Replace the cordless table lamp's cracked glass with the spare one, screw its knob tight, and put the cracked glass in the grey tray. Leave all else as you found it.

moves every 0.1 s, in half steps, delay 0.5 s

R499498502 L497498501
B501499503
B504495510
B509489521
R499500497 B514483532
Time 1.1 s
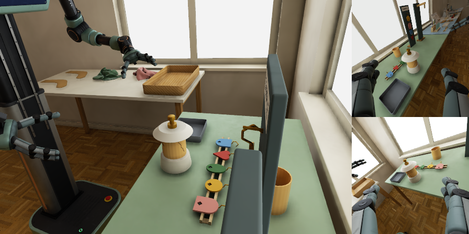C527 R404578386587530540527540412126t500425646i512574647m488574647e294525401 L450565499538532413409529471126t500575645i512426647m488426647e359527585

B519479542
B523474552
B527471559
B530467567
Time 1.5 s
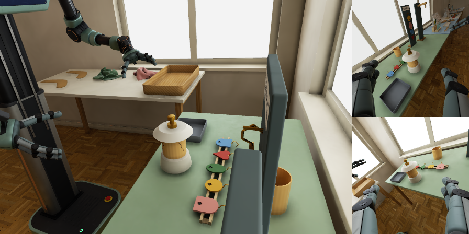C527 R407578387586530541528539413126t500425646i512574647m488574647e295525400 L450565501539532414409529470126t500575645i512426647m488426647e359527585

B532466572
B535463578
B536462580
L502500501 B537461582
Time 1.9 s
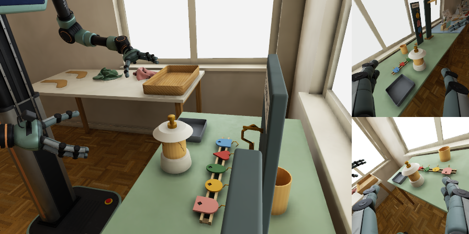C527 R425578386580529552540539417126t500425646i512574647m488574647e310525387 L453565505550532420414529458126t500575645i512426647m488426647e352527578

B538460583
B537461581
B535463578
B533464574
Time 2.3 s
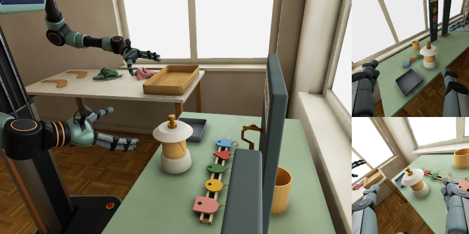C527 R454578391567529568557539428126t500425646i512574647m488574647e341525368 L456565513566532432425529441126t500575645i512426647m488426647e342527563

B531466569
B527470561
B524474554
B520478545
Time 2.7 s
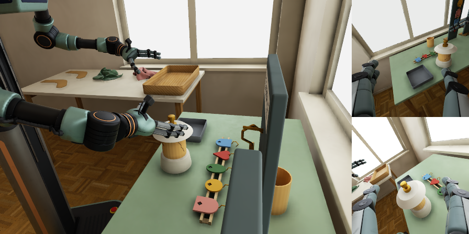C527 R485578404549529582572540443126t500425646i512574647m488574647e381525354 L458565523580533450441529425126t500575645i512426647m488426647e335527545

B515484534
B510488524
B505494513
hold
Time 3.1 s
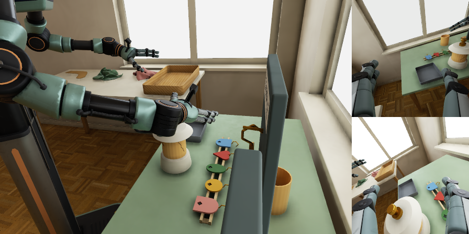C527 R507578419532529590582540458126t500425646i512574647m488574647e415525351 L458565531588533466457529415126t500575645i512426647m488426647e333527528

hold
hold
hold
hold
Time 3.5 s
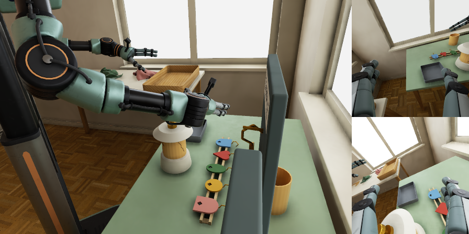C527 R517578429523530593585540466126t500425646i512574647m488574647e434525352 L457565536591533475465529411126t500575645i512426647m488426647e333527519

hold
hold
hold
hold
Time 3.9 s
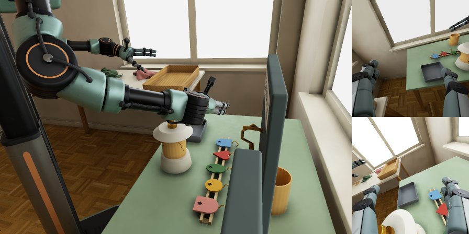C527 R516578429523530593585539466126t500425646i512574647m488574647e435525352 L456565536591532475465529411126t500575645i512426647m488426647e333527519

R493498501495504504500t500508500i500492500m500492500
R487500500491508509500t500512500i500488500m500488500
R480500499486512513500t500511500i500489500m500489500
R475500501482518518500t500509499i500490499m500490499
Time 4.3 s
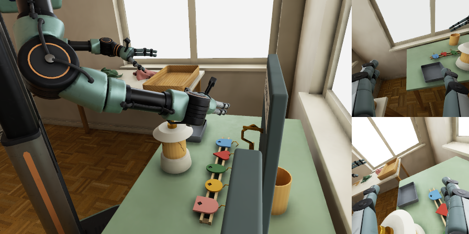C527 R517578429523530593585540466126t500425646i512574647m488574647e435525352 L457565536591532475465529411126t500575645i512426647m488426647e333527519

R472500501478520520500t500507500i500489500m500489500
R472500501478520520500t500506500i500489500m500489500
R472500501477520522500t500506500i500488500m500488500
R472500501479522523500t500507500i500489500m500489500
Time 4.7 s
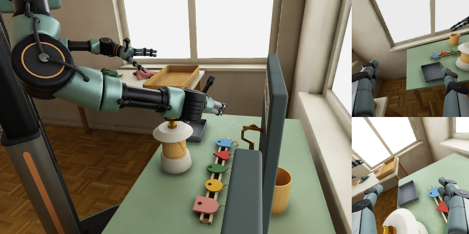C527 R515579429525535590582542461113t500434646i512564647m488564647e434525351 L457565536591532475465529411126t500575645i512426647m488426647e333527519

R474500502479522523500t500507500i500489500m500489500
R474500502477522522500t500508500i500488500m500488500
R474500502477522522500t500508500i500488500m500488500
R475502501477522522500t500509500i500488500m500488500
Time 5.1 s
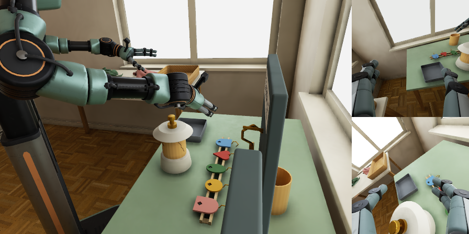C527 R510579429531552580569545444092t500443646i512552647m488552647e428522346 L457565536591532475465529411126t500575645i512426647m488426647e333527519

R475504501477522522500t500509500i500495500m500495500
R475502501477520522500t500509500i500495500m500495500
R475502501477520522500t500512500
R477500502477522522500t500503499i500496499m500496499
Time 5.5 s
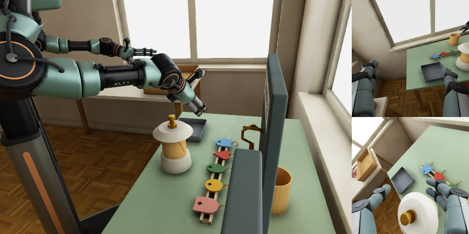C527 R505580430533569565552544427071t500451646i512539647m488539647e423522346 L457565536591532475465529411126t500575645i512426647m488426647e333527519

R476502503478522520500t500511498i500490498m500490498
R476502503477520522500t500501500i500499500m500499500
R474502502477520522500t500510498i500495499m500495499
R475502501477522522500t500500501i500505501m500505501
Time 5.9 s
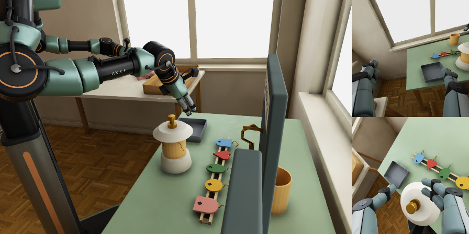C527 R499581429529583548533538413052t500462646i512531647m488531647e419527353 L457565536591532475465529411126t500575645i512426647m488426647e333527519

R477502502477522522500
R477504502477520522500
R477504502477520522500
R477502502478518520500
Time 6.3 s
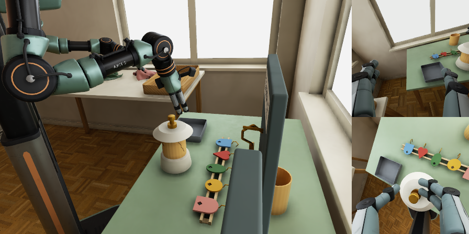C527 R494582429522593529514527405038t500470645i512525646m488525646e416533367 L457565536591532475465529411126t500575645i512426647m488426647e333527519

R484500501486514515500
R488500501490510511500
hold
hold
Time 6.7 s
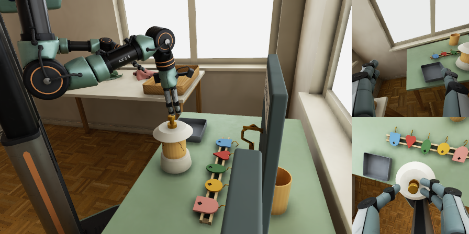C527 R489583429510599511495512401041t500470646i512528647m488528647e415537382 L457565536591532475465529411126t500575645i512426647m488426647e333527519

R497498496
hold
R499502497t500501500i500499500m500499500
R500514500t500505499i500497499m500497499
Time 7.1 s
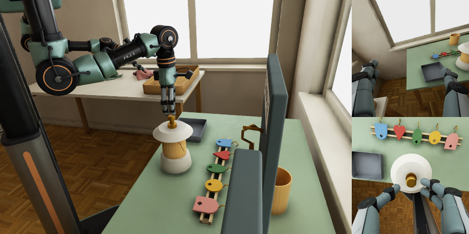C527 R486583430500600500485500401042t500470646i512529647m488529647e416537392 L457565536591532475465529411126t500575645i512426647m488426647e333527519

R500528500t500504500i500496500m500496500
R500532500t500511500i500489500m500489500
R500528500t500512500i500489500m500489500
R498516499500500500500t500512500i500488500m500488500
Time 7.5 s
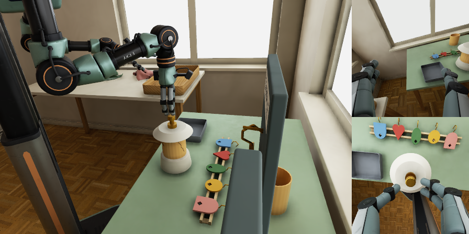C527 R486583429500600500485500401042t500470646i512529647m488529647e416537393 L457565536591532475465529411126t500575645i512426647m488426647e333527519

R498506499t500505498i500496499m500496499
Rt500510495i500493497m500491496
Rt500519490i500487494m500484493
Rt500520490i500486494m500483493
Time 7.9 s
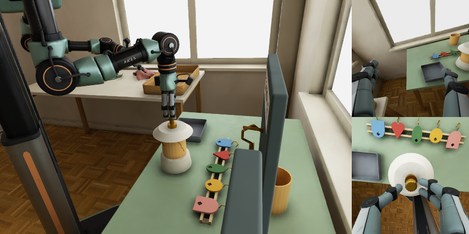C527 R486589430500600500485500401028t500477646i512523647m488523647e416537393 L457565536591532475465529411126t500575645i512426647m488426647e333527519

Rt500516493i500490496m500485495
hold
hold
R497498496
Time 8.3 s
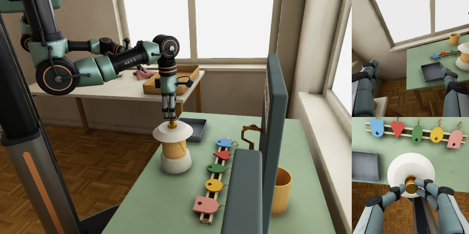C527 R486591430500600500485500401017t500483645i512516646m488519646e416537393 L457565536591532475465529411126t500575645i512426647m488426647e333527519

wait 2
R496498495500492500500
R496498495500482500500
R496498495500476500500t500517493m500485495
R495498497500474500500t500520491i500488496m500483494
R495498497500472500500t500522490i500487495m500481493
R496498495500470500500t500523489i500486495
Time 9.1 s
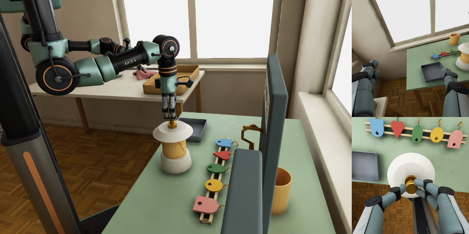C527 R486591430500600500485500401016t500484644i512515645m488518646e416537393 L457565536591532475465529411126t500575645i512426647m488426647e333527519

R496498495500466500500m500481492
R496498495500464500500
R496498495500462500500
R496498495500462500500
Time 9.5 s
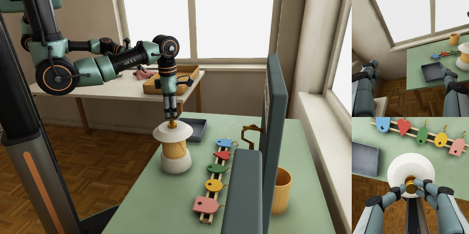C527 R486591430500600500502500400015t500484645i512514645m488518646e416537393 L457565536591532475465529411126t500575645i512426647m488426647e333527519

R496498495500460500500
R496498495500456500500
R495498493500432500500
R495498493500406500500
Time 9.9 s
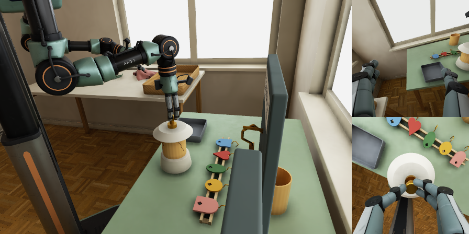C527 R486591430500600500525500403015t500484645i512514645m488518646e415537393 L457565536591532475465529411126t500575645i512426647m488426647e333527519

R495498493498392499500
R497498492498388499500
R498498490499386502500
R500498491499386502500
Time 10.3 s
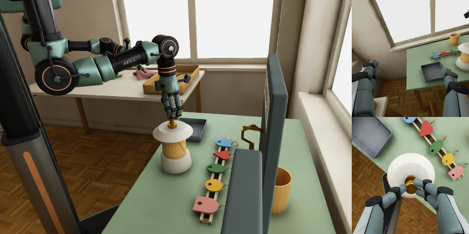C527 R486591430500600500554500416015t500484645i512514645m488518646e415537393 L457565536591532475465529411126t500575645i512426647m488426647e333527519

R500498491500390500500
R502498492500386500500
R502498492500384500500
R504498493499388497500
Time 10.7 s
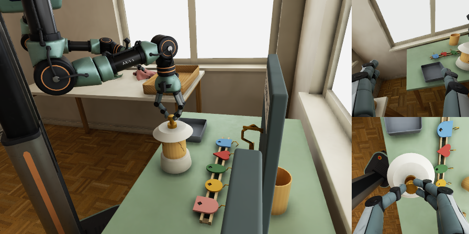C527 R485591430500600500597500477015t500484645i512514645m488518646e414537393 L457565536591532475465529411126t500575645i512426647m488426647e333527519

R504498493501386498500
R505498494500388500500
R507498495500390500500
R506498496498388499500
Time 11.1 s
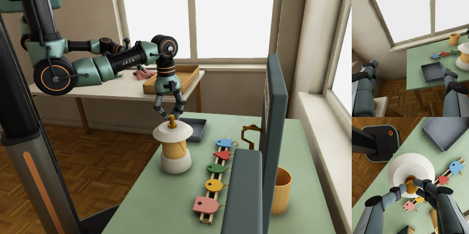C527 R485591430499600500584500554015t500484645i512514645m488518646e415537392 L456565536591532475465529411126t500575645i512426647m488426647e333527519

R505498498499386497500
R505498498501388498500
R504500500500386500500
R504500500500388500500
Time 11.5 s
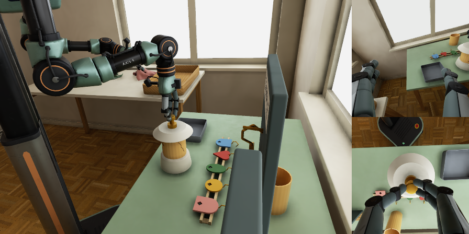C527 R485591429499600500519500598015t500484645i512514645m488518646e415537392 L456565536591532475465529411126t500575645i512426647m488426647e333527519

R504498502500386500500i500487495m500480492
R503498504500386500500
R501500503501388498500
R501500503501396498500
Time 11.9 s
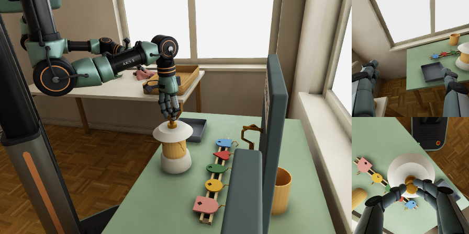C527 R485590429500600500443500582015t500484644i512514645m488518646e415537391 L457565536591532475465529411126t500575645i512426647m488426647e333527519

R499500502500430500500
hold
hold
hold
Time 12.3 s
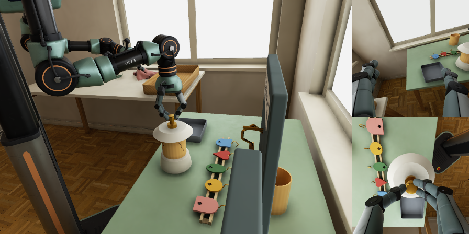C527 R486590429500600500401500515015t500484644i512514645m488518646e416537392 L457565536591532475465529411126t500575645i512426647m488426647e333527519

Rt500512495i500494497m500489496
Rt500500499i500499500m500499500
R498500499501504498500t500498500i500501500m500501500
R496500498501512498500t500497500i500503500m500503500
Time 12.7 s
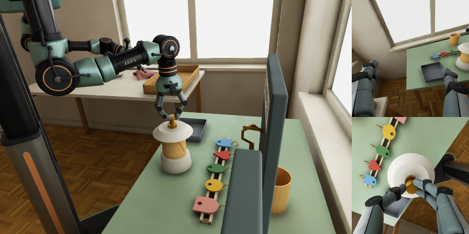C527 R486590429500600500403500475015t500484645i512514645m488518646e416537392 L457565536591532475465529411126t500575645i512426647m488426647e333527519

R497500496500548500500t500497500i500504500m500504500
R497500496502590501500t500497500i500504500m500504500
R499498497500610500500i500503500m500502500
R499498497500612500500t500498500i500504500
R497498496500616500500t500498501i500504501
R497498496500616500500t500498501
R497498496500614500500i500503501
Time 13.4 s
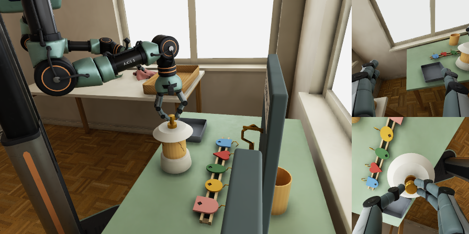C527 R486591429500600500401500489022t500480645i512517645m488521646e416537392 L457565536591532475465529411126t500575645i512426647m488426647e333527519

R497498496500614500500t500499500
R497500496500614500500
R496500498500616500500
R496500498500616500500
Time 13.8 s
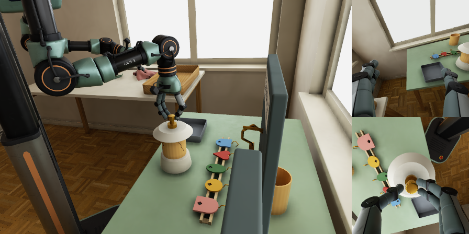C527 R486591429500600500424500565027t500477645i512521646m488523646e416537391 L457565536591532475465529411126t500575645i512426647m488426647e333527519

R498498499500616500500
R498498499501616498500
R498498499501616498500
R497498501500616500500
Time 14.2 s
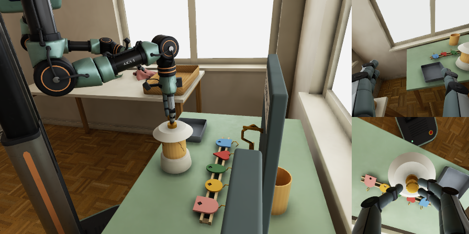C527 R486591428500600500496500600030t500476645i512523646m488523646e416537391 L457565536591532475465529411126t500575645i512426647m488426647e333527519

R497498501500616500500
R497498501500614500500
R498500499500612500500
R500498500500616500500
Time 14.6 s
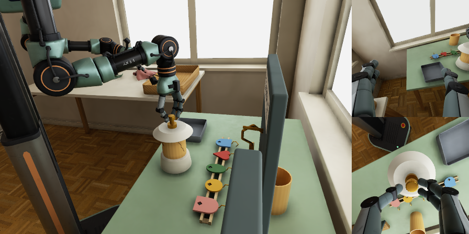C527 R485591428500600500571500570031t500476645i512523646m488523646e415537391 L457565536591532475465529411126t500575645i512426647m488426647e333527519

R500498500501616498500
R500498500501614498500
R498500499500614500500
R501500498500616500500
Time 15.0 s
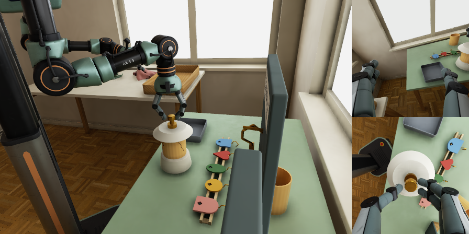C527 R485591429500600500600500495031t500476645i512523646m488523646e415537392 L457565536591532475465529411126t500575645i512426647m488426647e333527519

R501498498500614500500
R501498498501616498500
R499498497501616498500t500504500i500496500m500496500
R499498497500616500500t500511500i500489500m500489500
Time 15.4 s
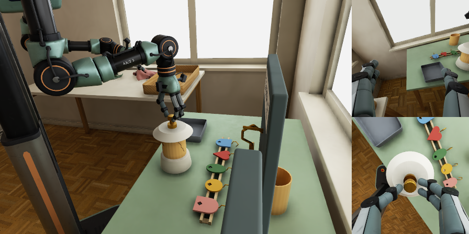C527 R485590429500600500564500423031t500476645i512523646m488523646e415537392 L457565536591532475465529411126t500575645i512426647m488426647e333527519

R499498497500606500500t500504499i500497499m500497499
R499500497500566500500t500508497i500494498m500495498
R499500497500518500500t500513494i500493497m500492497
R499498497500458500500t500514494i500492497m500491497
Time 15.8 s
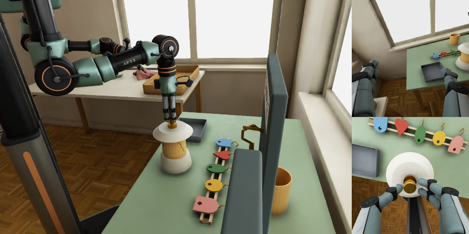C527 R486591429500600500486500401031t500476645i512523646m488523646e415537392 L457565536591532475465529411126t500575645i512426647m488426647e333527519

R497498496500412500500t500515494i500491497m500489496
R496498498500390500500t500514495
R495498497500384500500m500489497
R496498495500384500500i500493498
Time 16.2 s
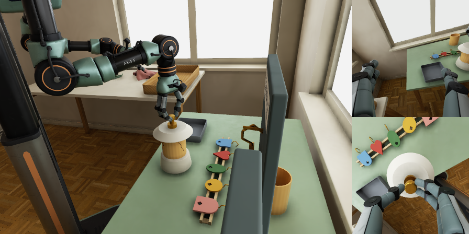C527 R486591429500600500425500434020t500480645i512517646m488518646e416537392 L457565536591532475465529411126t500575645i512426647m488426647e333527519

R496498495500384500500m500490497
R494498495500386500500
R495498493500384500500
R495498493500382500500
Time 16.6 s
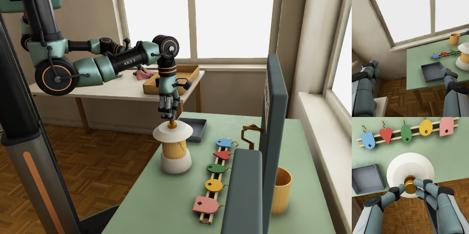C527 R486591429500600500467500406017t500482645i512514645m488517645e415537392 L457565536591532475465529411126t500575645i512426647m488426647e333527519

R495500493500384500500
R496500491499384502500
R497498489497382501500
R498500490498382499500
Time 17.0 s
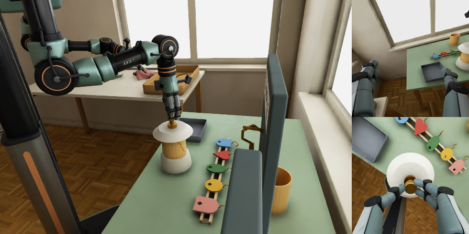C527 R486591430500600500547500412017t500481645i512514645m488516646e415537392 L457565536591532475465529411126t500575645i512426647m488426647e333527519

R497500492500384500500
R498500490500384500500
R501500489500386500500
R503500490500384500500i500491497m500489496
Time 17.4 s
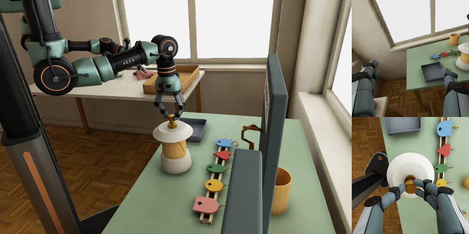C527 R485590430500600500597500475017t500482645i512514645m488517646e415537392 L457565536591532475465529411126t500575645i512426647m488426647e333527519

R503500490498382499500
R504500493498382499500
R504500493498386499500
R504500493498382499500
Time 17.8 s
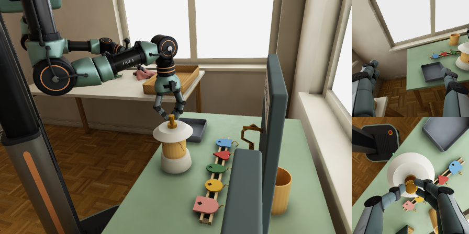C527 R485590429500600500583500555017t500483645i512515645m488517646e415537392 L456565536591532475465529411126t500575645i512426647m488426647e333527519

R503500495500382500500
R503500495500382500500
R502500496498386499500
R502500496498384499500
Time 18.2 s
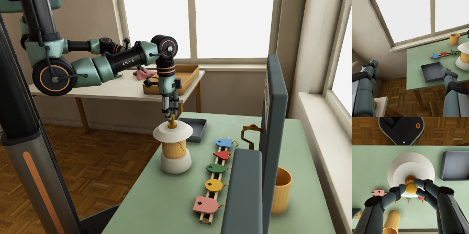C527 R485590429500600500515500599017t500483645i512515645m488518646e415537391 L456565536591532475465529411126t500575645i512426647m488426647e333527519

R501500498500384500500
R501500498500384500500
R499500497500392500500
R499500497500432500500
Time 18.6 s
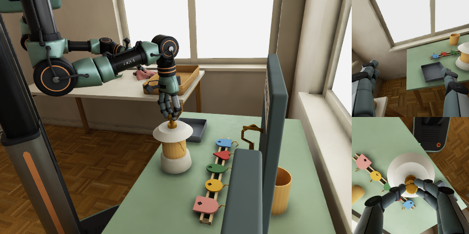C527 R486590429500600501437499578016t500483645i512515645m488518646e416537391 L457565536591532475465529411126t500575645i512426647m488426647e333527519

R499500497501472498500
R497500496
hold
Rt500509496i500493497m500491497
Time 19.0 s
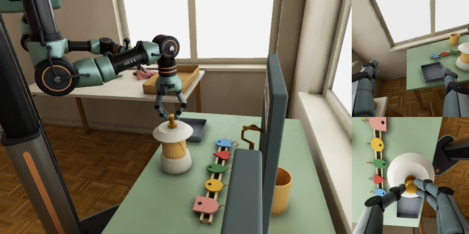C527 R486590429500600500400500505016t500483645i512515645m488518646e416537392 L457565536591532475465529411126t500575645i512426647m488426647e333527519

R499500497500502500500t500503499i500498499m500497499
Rt500499500i500501500m500501500
R498500499500502500500t500498500i500503500m500503500
R497498501500510500500t500497500i500504500m500504500
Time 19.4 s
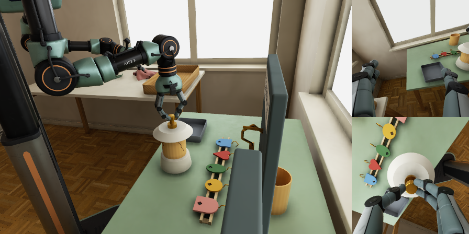C527 R486590429500600500403500474016t500483645i512515645m488518646e416537392 L457565536591532475465529411126t500575645i512426647m488426647e333527519

R497498501500548500500t500497500i500504500m500504500
R498498499500590500500m500502500
R499498497500612500500t500498500i500503501m500501500
R499498497500614500500t500498500i500503501m500501500
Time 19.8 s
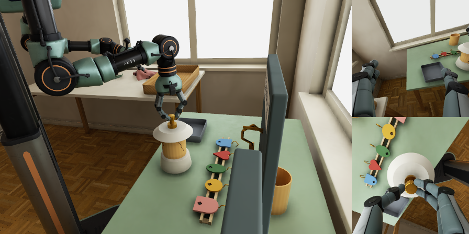C527 R486590429500600500403500475019t500481645i512516645m488519646e416537392 L457565536591532475465529411126t500575645i512426647m488426647e333527519

R499498497500616500500i500503501
R497498496500614500500
R497498496501616498500t500499500i500502500
R496500498501614498500
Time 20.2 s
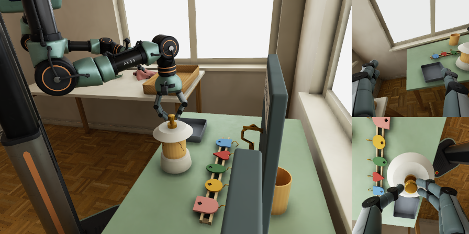C527 R486590429500600500402500518026t500478645i512519645m488522646e416537392 L457565536591532475465529411126t500575645i512426647m488426647e333527519

R496500498500614500500i500501500
R496498498500614500500
R498498499500614500500
R496498498502614501500
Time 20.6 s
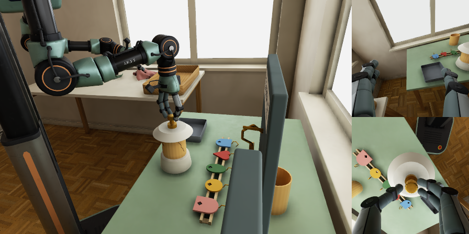C527 R486590429500600500448500585029t500476645i512522646m488523646e416537392 L457565536591532475465529411126t500575645i512426647m488426647e333527519

R496498498502616501500
R498500499500614500500
R497500501500614500500
R497498501501616498500
